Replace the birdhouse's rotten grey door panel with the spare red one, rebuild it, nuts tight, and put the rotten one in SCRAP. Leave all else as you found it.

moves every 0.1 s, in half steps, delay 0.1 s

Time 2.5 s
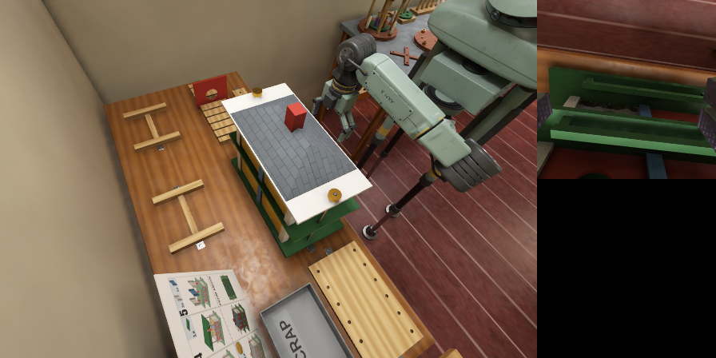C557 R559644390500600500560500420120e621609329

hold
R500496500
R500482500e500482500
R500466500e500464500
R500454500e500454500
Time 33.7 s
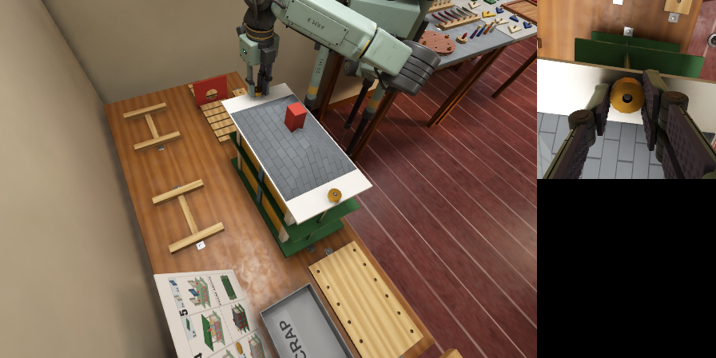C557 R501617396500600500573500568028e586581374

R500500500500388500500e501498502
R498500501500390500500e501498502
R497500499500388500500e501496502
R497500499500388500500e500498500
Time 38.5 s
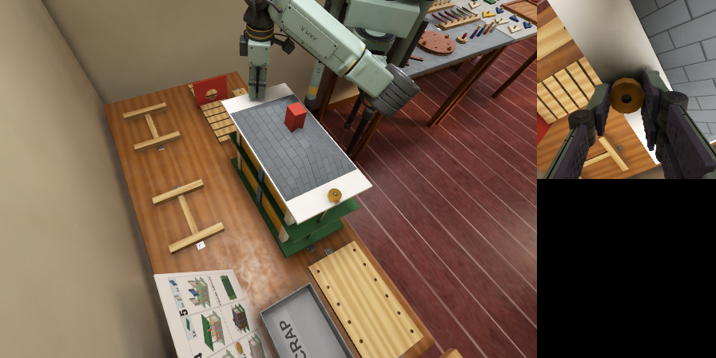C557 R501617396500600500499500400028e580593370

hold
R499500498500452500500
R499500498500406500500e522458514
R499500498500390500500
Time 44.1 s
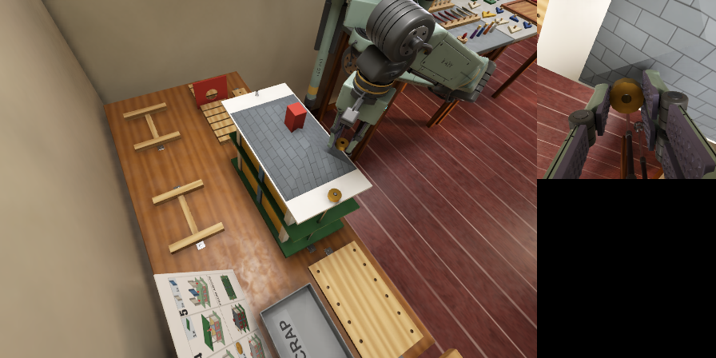C557 R552607339500600501419499559027e623587377

R541502422497540499500e493498499
R540502423499538498500e485496496
R540502423499538498500e480496494
R539504425498540501500e479500492
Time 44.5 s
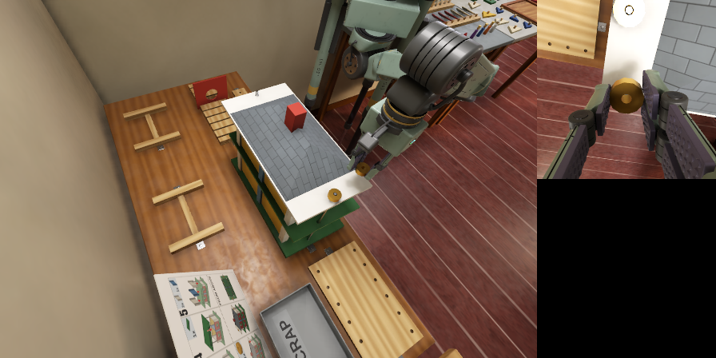C557 R563607320500600501442499582027e620586376

R537508431498540501500
R535518436497538499500
R533528443497538499500
R531538453498538501500
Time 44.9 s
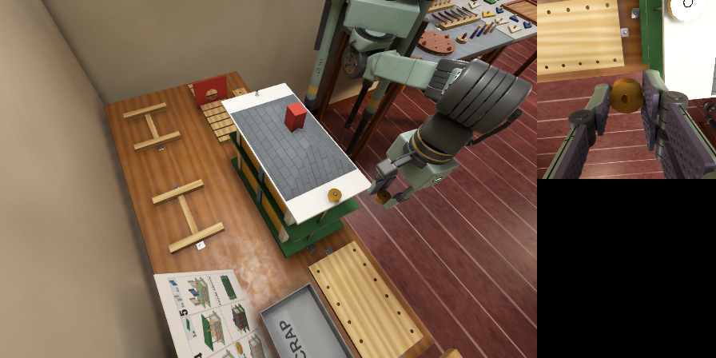C557 R570610307500600500465500594027e616588375

R530548460500540500500
R527558468499540498500
R522566477497538499500
R523576483498538501500
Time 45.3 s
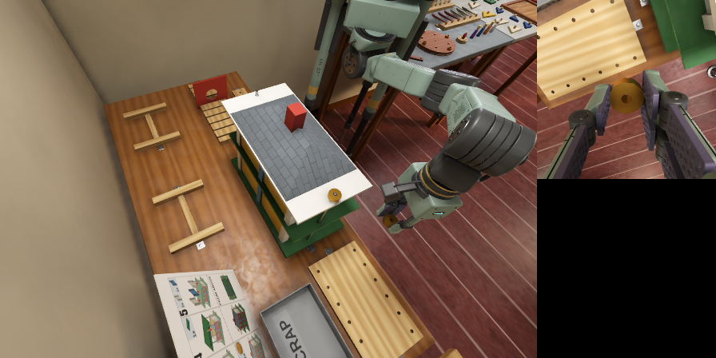C557 R576621299500600500494500600027e616593372

R523580487500536500500e536536501
R524590489500538500500e537532503
R520598491500536500500e534538502
R519606494500530500500
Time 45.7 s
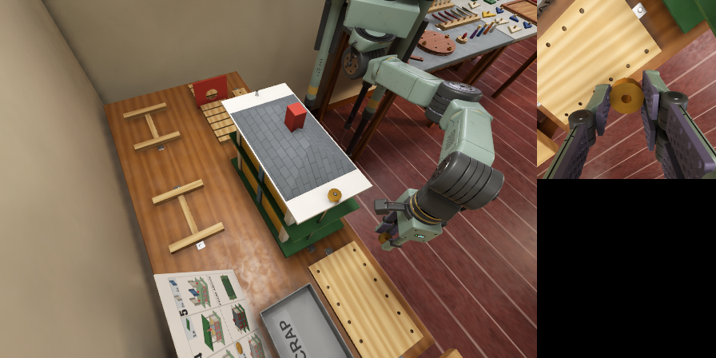C557 R582643296500600500525500597027e626604372

R515608493500524500500
R509606496501518502500
R505606498500512500500
R504606498
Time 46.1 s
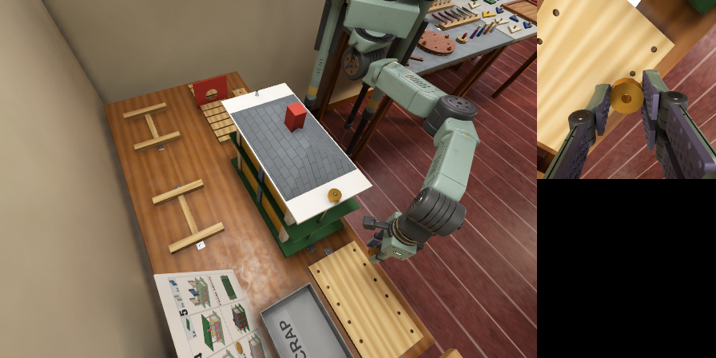C557 R584664295500600500538500592027e630613372

R500598500
R500576500
R501558502
R503536501
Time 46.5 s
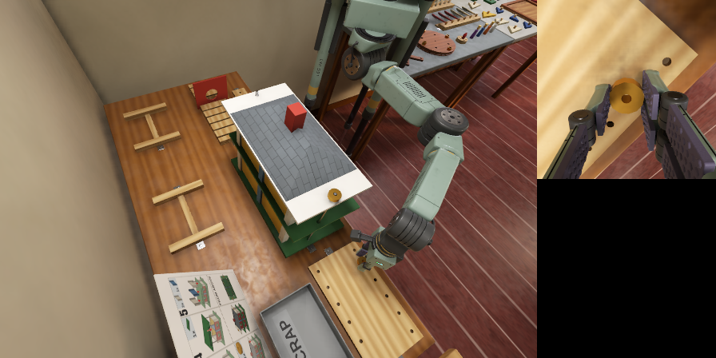C557 R584683295501600500540500592027e632623372

R500522500
R500516500
R500514500
hold
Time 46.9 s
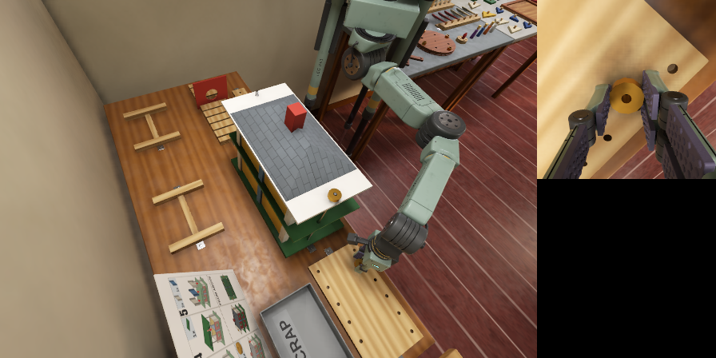C557 R585689295500600500539500592028e632626372

R500502500501500502517
hold
R500502500500500500500
hold
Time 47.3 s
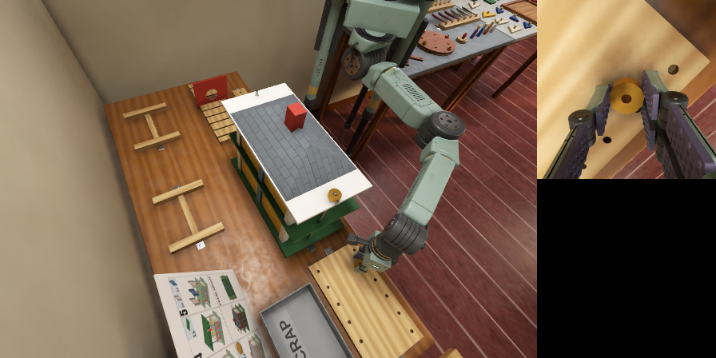C557 R585689295500600500539500592027e632627372

hold
hold
hold
hold
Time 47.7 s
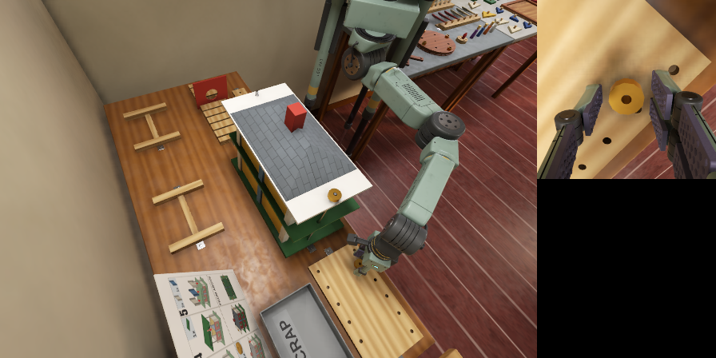C557 R585689295500600500539500592045e632627372

hold
hold
R500492500500504500500
R500480500500508500500
R500460500500516500500
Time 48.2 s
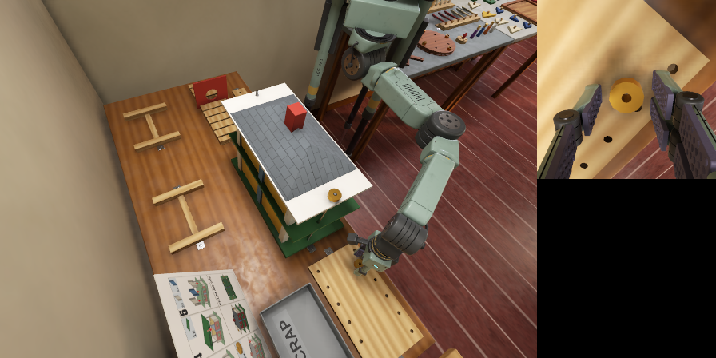C557 R584687295500600500542500591045e633626372

R500440500500524500500
R500424500500530500500
R500416500500536500500
R497412499500538500500
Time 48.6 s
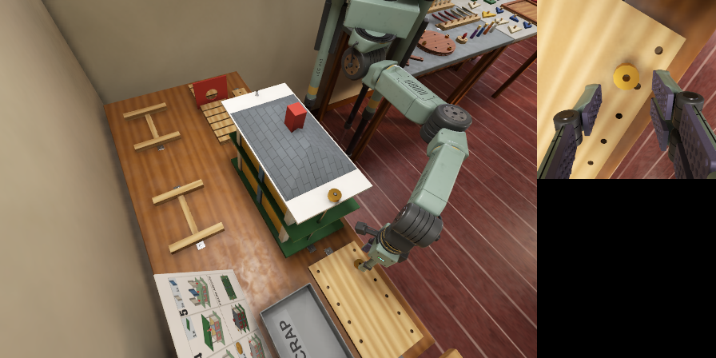C557 R585674295500600499558500582045e632620372

R496410500502538499500
R493412503502536499500
R486414504500536500500
R485414505500536500500
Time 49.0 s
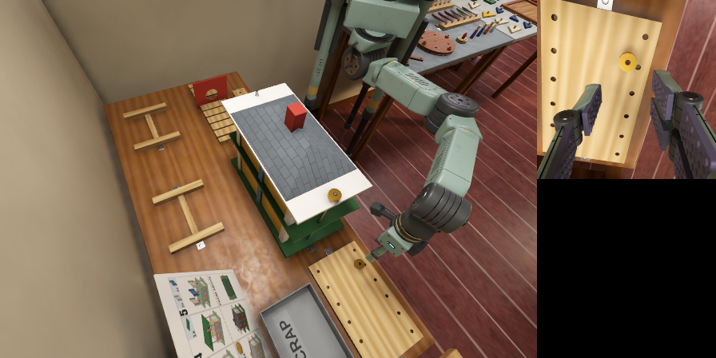C557 R583655295500600500579500562045e629611372

R480414505500538500500
R474416505500536500500
R470416507500536500500
R469420510499536498500
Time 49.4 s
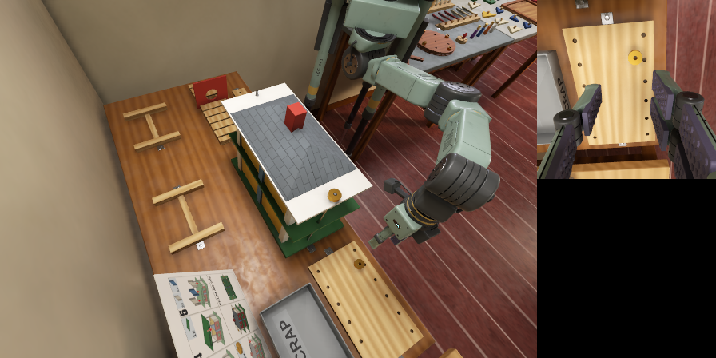C557 R578634297500600500594500534045e621599372

R467418510500538500500
R465418509500538500500
R461424511500536500500
R457438517500536500500
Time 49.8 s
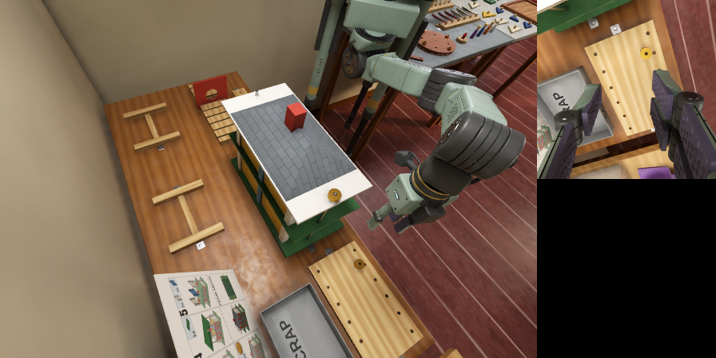C557 R570616299500600500600500506045e611591372

R449448523500538500500
R441462529499536498500
R436476533499534498500
R432486539502534499500
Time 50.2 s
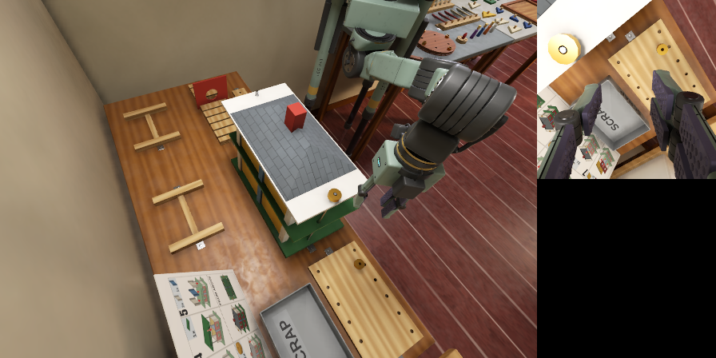C557 R557607305500600499598500479045e603586373

R434494539502532499500
R448504530500526500500
R463512521500518500500
R483518510501508502500
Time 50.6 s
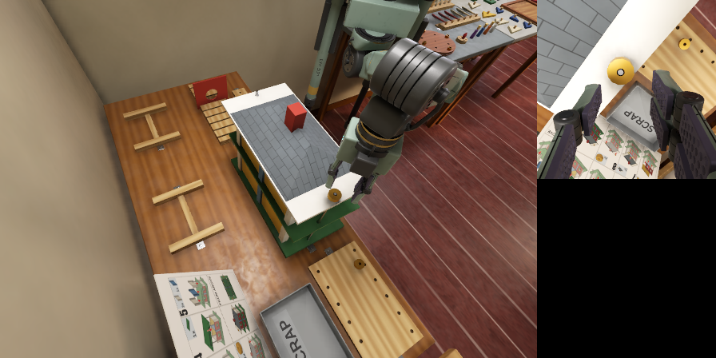C557 R547607312501600499592499461045e600586372

R493520503501502502500
R500514500
R500506500
hold
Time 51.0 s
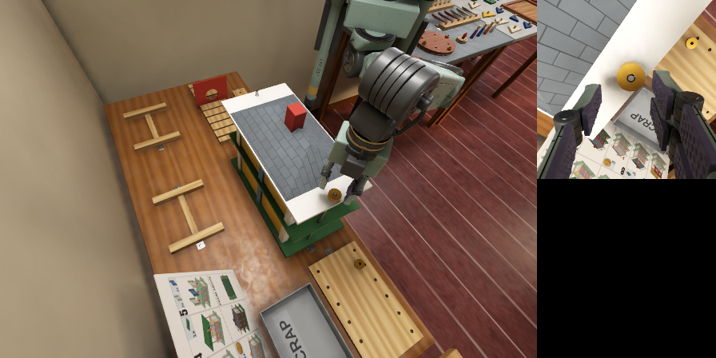C557 R545610313500600500591500459045e602588372

hold
R505506502500502500500
R509514505
R509526505500502500500
R508536503500502500500
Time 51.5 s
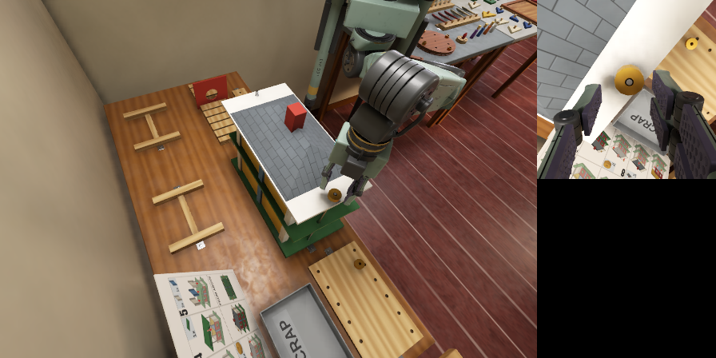C557 R546612314500600500591500458045e605589371

R505532502500502500500
R502522499500502500500
R500510500
hold
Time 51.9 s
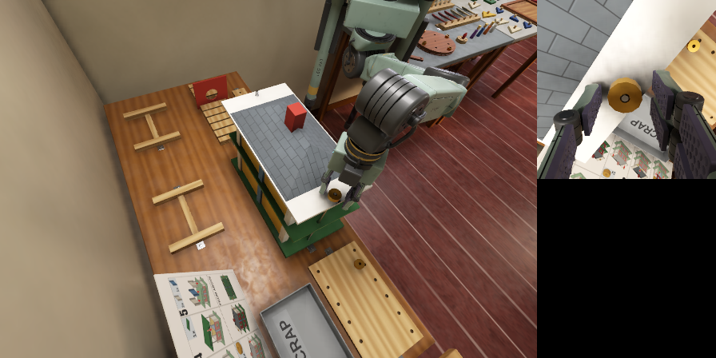C557 R547619314500600500590500456045e608592371

hold
R500498500500500500474
hold
hold
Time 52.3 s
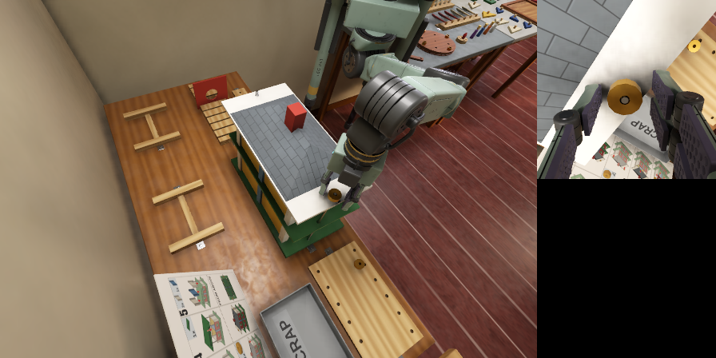C557 R547619314500600500590500456044e608592371

hold
hold
hold
hold
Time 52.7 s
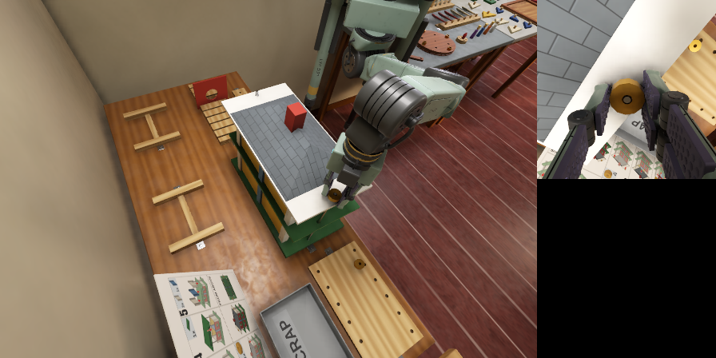C557 R547619314500600500590500456028e608592371

hold
R502500499500492500500
R502500499500454500500e502488504
R504500498500412500500
